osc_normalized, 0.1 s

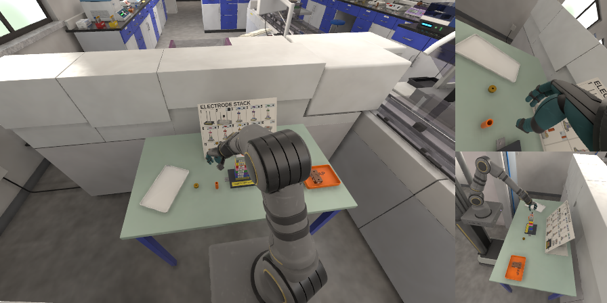R 495 138 151, -1 -2 -100, 75 66 -2, 34, tips 12 15 105, 20 62 105, 5 62 106. Base. Head -8 48. Camera 17 148 763, 66 -9 -74, -14 -99 0

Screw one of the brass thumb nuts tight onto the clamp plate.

[-0.009, 0.122, -0.120, -0.003, -0.003, 0.212, 0.15, 0.000, 0.000, 0.000, 0.000, 0.000, 0.000, 0.000, 0.000, 0.000, 0.000, 0.000, 0.000, 0.000, 0.000]
